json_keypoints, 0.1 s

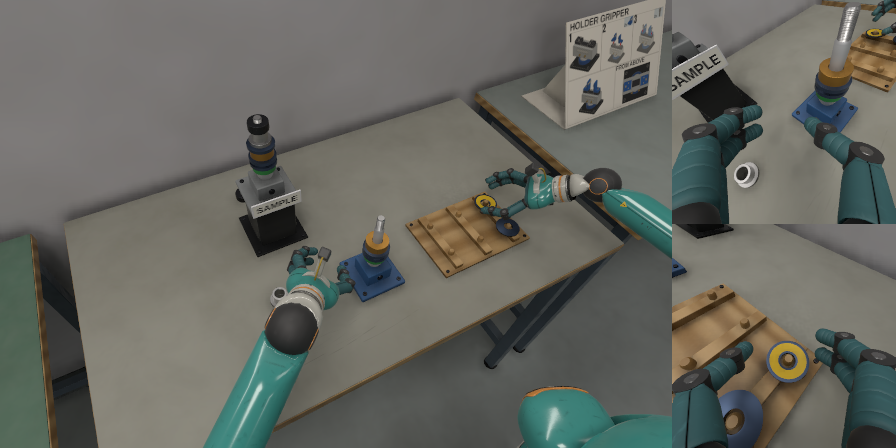R 611 -351 60, 66 49 -57, 66 -73 15, 67, tips 0 -43 145, 12 41 146, -12 42 147. L 565 122 140, 64 -55 -55, -73 -66 -18, 45, tips 0 31 145, 12 -31 146, -12 -31 147. Base. Camera 168 324 824, 54 -30 -78, -46 -89 3
{"right": {"points": [531.9, -409.1, 128.2, 582.3, -318.7, 53.4, 640.4, -382.7, 66.1], "thumb": [0.0, -42.7, 145.2], "index": [11.5, 41.5, 146.2], "middle": [-11.5, 42.1, 146.7]}, "left": {"points": [488.6, 187.0, 205.8, 541.3, 100.0, 134.3, 588.5, 143.1, 146.3], "thumb": [0.0, 31.0, 145.4], "index": [11.5, -31.1, 146.4], "middle": [-11.5, -31.0, 146.7]}, "base": [0.0, 0.0, 0.000]}

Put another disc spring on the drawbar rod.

{"right": {"points": [532.1, -409.0, 127.7, 582.6, -318.7, 52.7, 640.7, -383.2, 65.6], "thumb": [0.0, -42.8, 145.2], "index": [11.5, 41.8, 146.2], "middle": [-11.5, 42.0, 145.9]}, "left": {"points": [508.0, 230.8, 200.7, 560.0, 145.2, 127.1, 607.8, 187.7, 140.4], "thumb": [0.0, 31.8, 145.4], "index": [11.5, -30.8, 146.4], "middle": [-11.5, -30.8, 146.7]}, "base": [0.1, 0.1, 0.000]}
